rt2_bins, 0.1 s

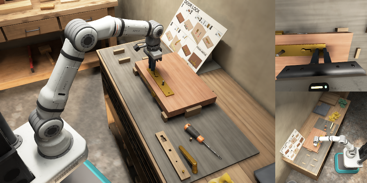R 638 -89 102, 0 0 -100, 36 93 0, 14. Camera -129 -703 886, 52 49 -70, 68 -73 0

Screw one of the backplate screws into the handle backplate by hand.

0 128 128 128 128 128 128 255
